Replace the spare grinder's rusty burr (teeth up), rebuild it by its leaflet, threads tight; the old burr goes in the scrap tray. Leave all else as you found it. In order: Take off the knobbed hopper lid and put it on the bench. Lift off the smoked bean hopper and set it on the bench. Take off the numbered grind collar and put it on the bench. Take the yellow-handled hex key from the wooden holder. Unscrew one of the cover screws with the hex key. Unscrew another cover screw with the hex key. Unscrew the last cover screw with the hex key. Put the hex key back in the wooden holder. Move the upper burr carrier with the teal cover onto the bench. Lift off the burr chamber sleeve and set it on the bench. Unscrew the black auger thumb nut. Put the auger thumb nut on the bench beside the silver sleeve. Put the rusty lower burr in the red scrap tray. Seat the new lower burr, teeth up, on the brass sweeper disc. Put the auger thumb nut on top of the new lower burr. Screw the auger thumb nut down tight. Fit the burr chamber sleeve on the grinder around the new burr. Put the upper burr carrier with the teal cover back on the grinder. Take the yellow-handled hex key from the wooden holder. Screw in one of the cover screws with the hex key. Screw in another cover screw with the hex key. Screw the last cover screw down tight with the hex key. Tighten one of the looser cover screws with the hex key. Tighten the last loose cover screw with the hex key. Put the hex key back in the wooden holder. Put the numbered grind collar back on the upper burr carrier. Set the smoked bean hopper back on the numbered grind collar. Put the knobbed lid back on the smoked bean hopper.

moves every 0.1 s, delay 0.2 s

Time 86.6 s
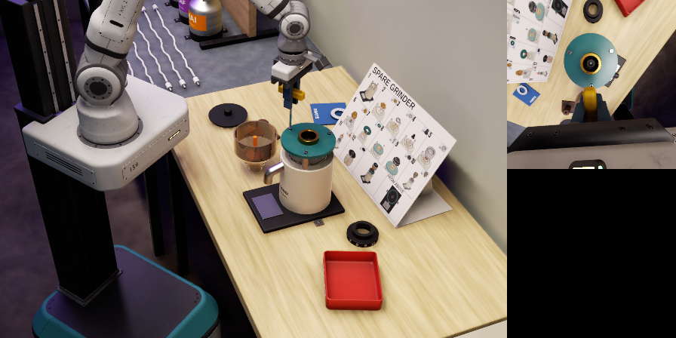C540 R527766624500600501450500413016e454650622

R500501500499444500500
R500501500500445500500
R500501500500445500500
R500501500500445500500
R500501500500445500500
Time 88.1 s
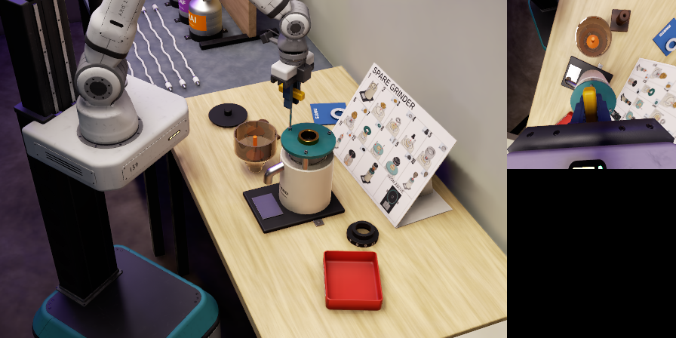C540 R527766624500600500547500588016e454650622

hold
hold
hold
R500498500
R500495500500504500500
R500494500500523500500
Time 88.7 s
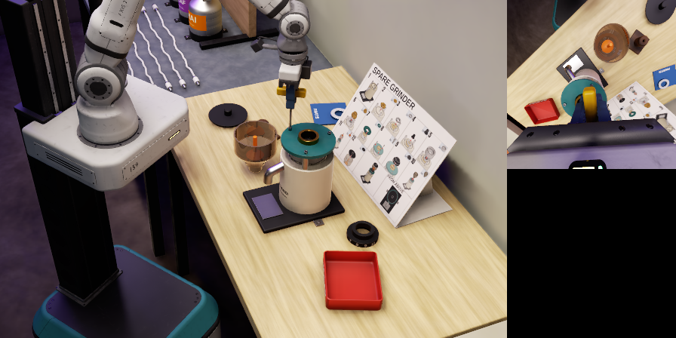C540 R527766624500600500520500598016e453650622

R499497500500544500500
R500500500500553500500
R500500500500555500500
R500500500500555500500
R500500500500555500500
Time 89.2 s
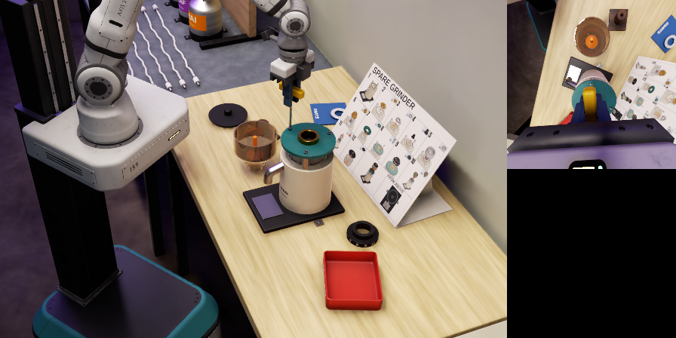C540 R527764624500600500574500567016e453650622

R500500500500555500500
R500499500500555500500
R499499500501555500500
R500500500501556500500
R500500500500556500500
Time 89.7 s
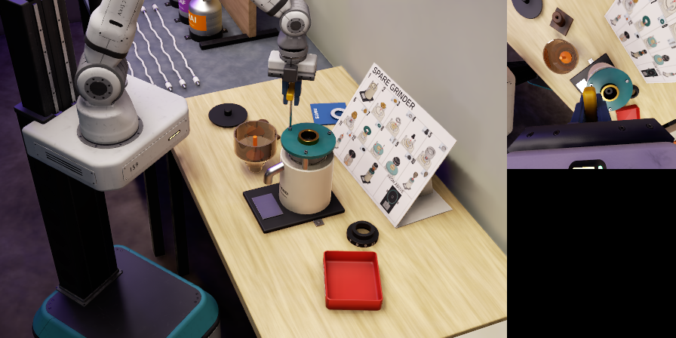C540 R527764624500600500593500463016e453650622

R500500500500555500500
R499500500500555500500
R499500500500555500500
R500500500500555500500
R500499500500556500500
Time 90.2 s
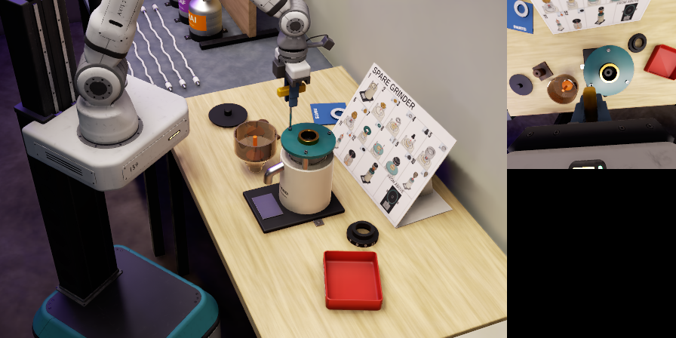C540 R527764624500600500516500401016e453650622

R500499500501556500500
R500500500501555499500
R500500500500555500500
R500500501500555500500
R500500501500555500500
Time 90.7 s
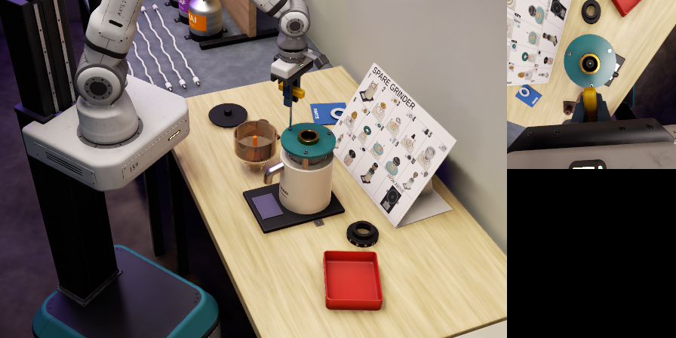C540 R527764624500600500431500427016e453650622

R500500500500556500500
R500499500500556500500
R500499500500555500500
R500499500500555499500
R500500500500552499500
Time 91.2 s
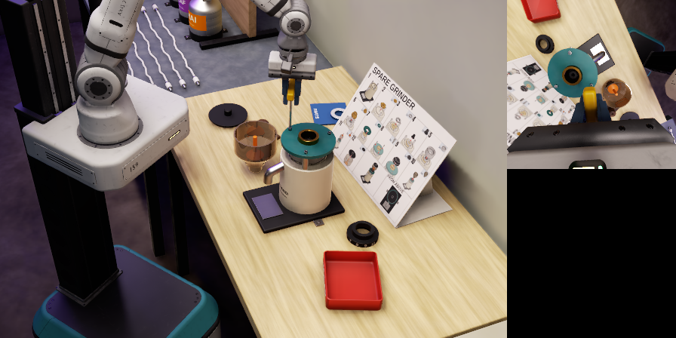C540 R527764624499600500405500531016e453650622

R500503500500533500500
R500506500500508500500
R500505500500479500500
R499501500500457500500
R499500500500447500500
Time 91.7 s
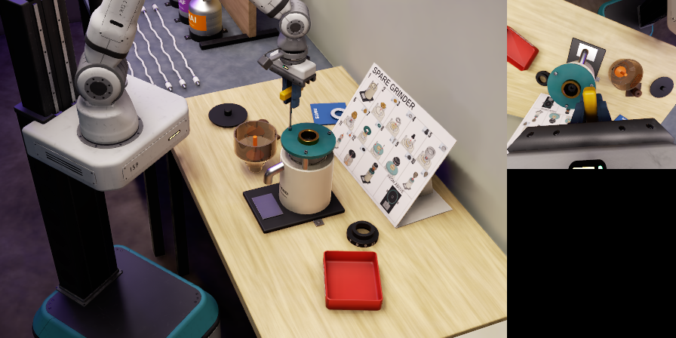C540 R527766624500600500422500563016e454650622

R500500500500445501500
R500500500499444501500
R500500500500444500500
R499500499500445500500
R500500499500445500500
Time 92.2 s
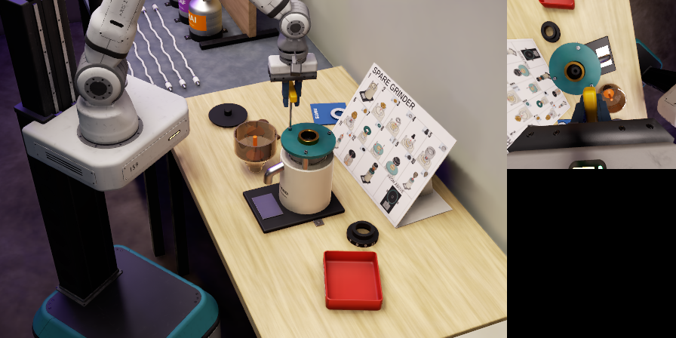C540 R527766624500600500405500467016e454650622

R500500500499445500500
R500500500499445500500
R500501500499444500500
R500501500500444500500
R500501500500445500500
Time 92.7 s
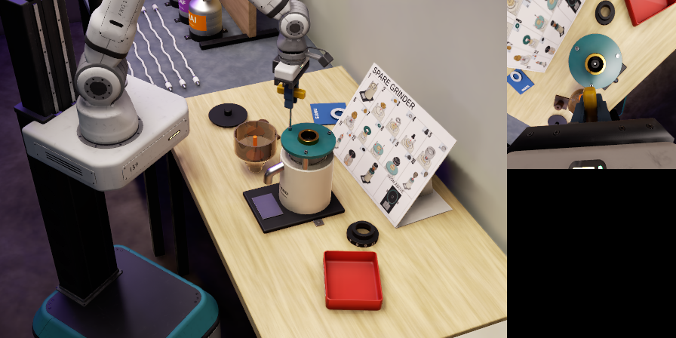C540 R527766624500600500478500402016e453650622

R500501500500445500500
R500501500499445500500
R500501500499445500500
R500501500500444500500
R500501500500444500500
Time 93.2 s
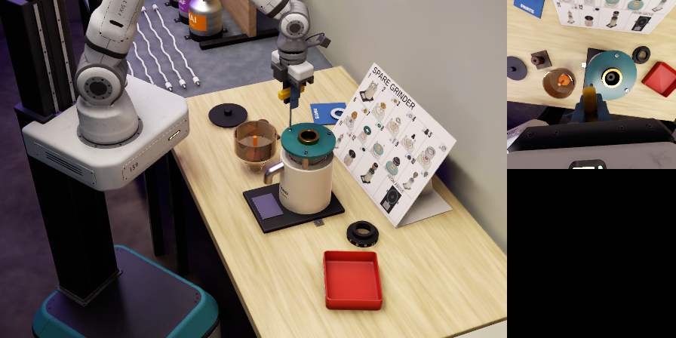C540 R527766624500600500564500423016e453650622

R500501500500445500500
R500501500500445500500
R500501500500445500500
R500501501500445500500
R500501501499444500500
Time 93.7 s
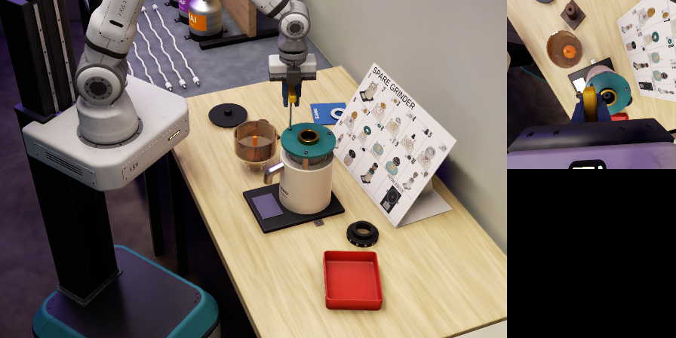C540 R527766624500600500597500525016e454650622

R500501501500444500500
R500501500500445500500
R500501500500449500500
R499501500500467500500
hold
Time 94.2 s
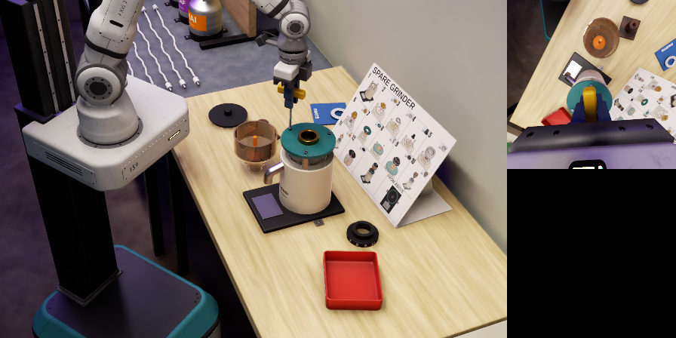C540 R527765624500600500539500592016e454650622

hold
hold
R500498500
R500495500500504501500
R500494500500523500500
R500497500500543500500
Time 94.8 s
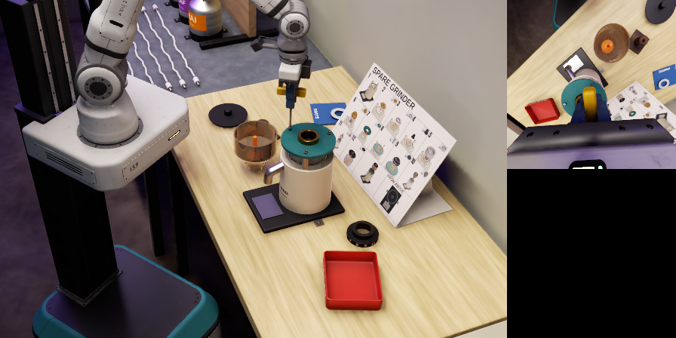C540 R527765624500600500522500598016e453650622

R500500500500553500500
R500500500500555500500
R500500500500555500500
R499500500500555500500
R500500500500556500500
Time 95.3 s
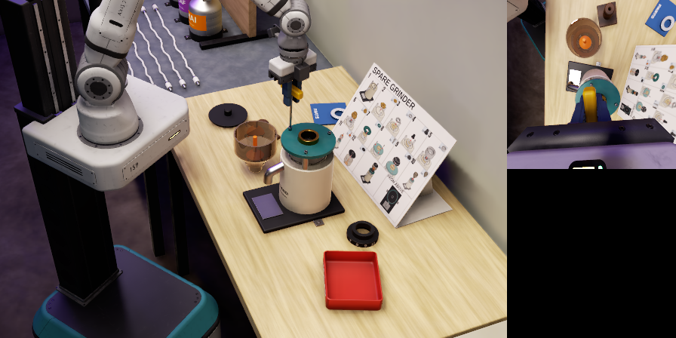C540 R527764624500600500586500551016e453650622

R500499500500556500500
R500499500500555500500
R500500500500555499500
R500500500500555500500
R499500500501555500500
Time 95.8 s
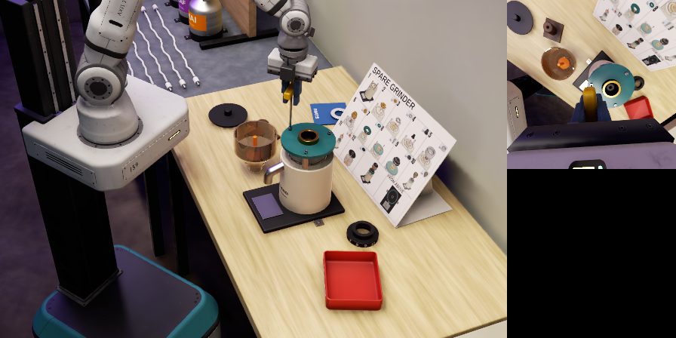C540 R527764624500600500583500444016e453650622

R500500500501555500500
R500500500500556500500
R500500500500556500500
R500500500500555500500
R499499500500555500500
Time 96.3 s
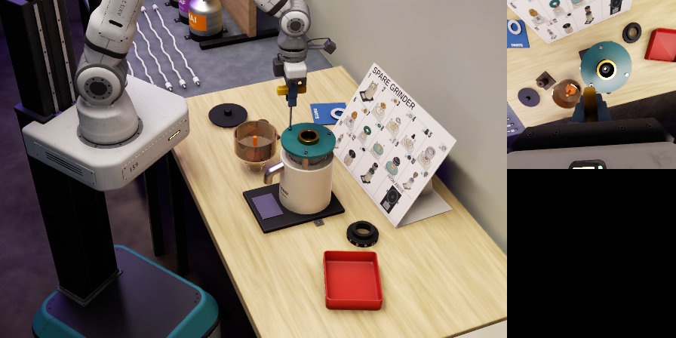C540 R527764624500600500495500400016e453650622

R500499500500555500500
R500500500500555499500
R500500500500556499500
R499499500501556500500
R500499501501555500500
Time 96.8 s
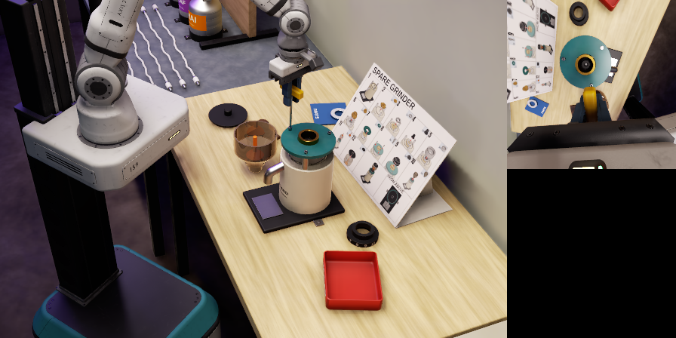C540 R527764624500600500418500443016e453650622

R500500500500555500500
R500500500500555500500
R500500500500555500500
R500500500500552500500
R500503500500533500500
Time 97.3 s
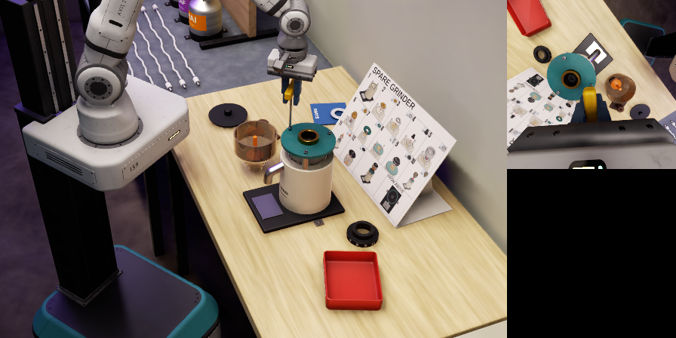C540 R527764624500600500413500549016e453650622

R500506500500508500500
R500504500500479500500
R499502500500457500500
R499501500500447500500
R499501500499445500500
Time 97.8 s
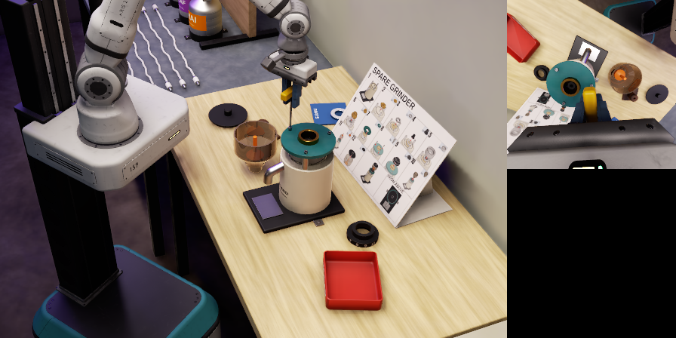C540 R527765624500600500412500547016e453650622

R500501500499444500500
R500501500500444500500
R500501499500445501500
R500501500499445501500
R500501500499444500500
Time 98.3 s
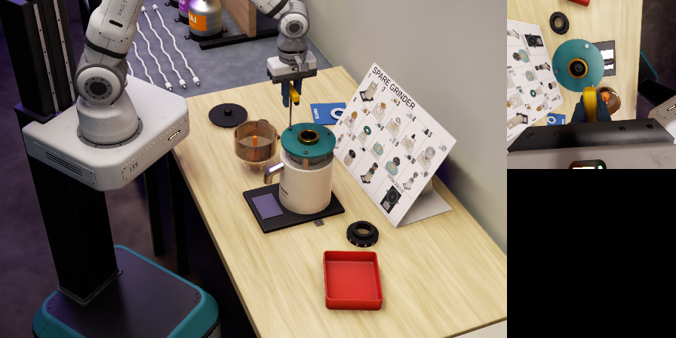C540 R527765624500600500409500458016e453650622

R500501500500444500500
R500501499500445500500
R500501500499445500500
R500501500499445500500
R500501500500444500500
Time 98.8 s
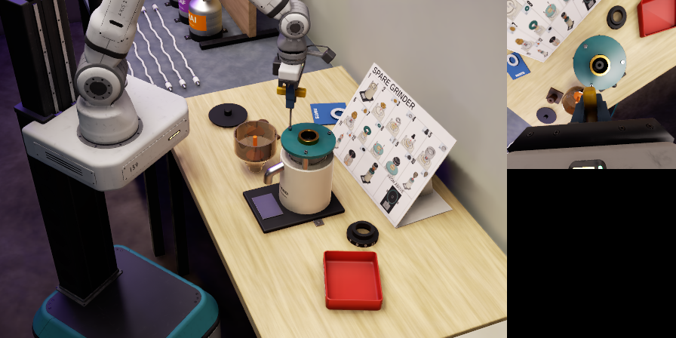C540 R527765624500600500498500400016e453650622

R500501500500444500500
R500501500500445500500
R500501500499445500500
R500501500500445500500
R500501500500444500500
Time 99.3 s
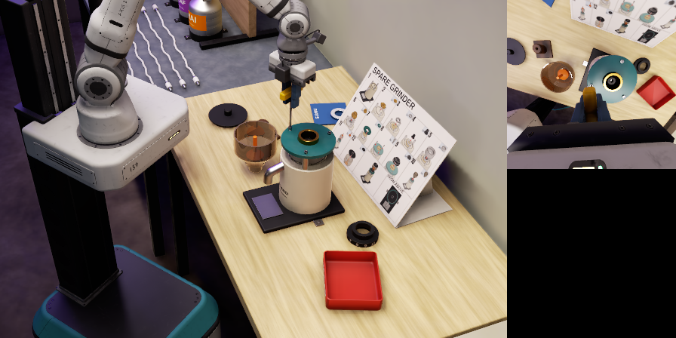C540 R527765624500600500579500438016e453650622

R500501500500444500500
R500501500499445500500
R500501500499445500500
R500501500500444500500
R500501500500444500500
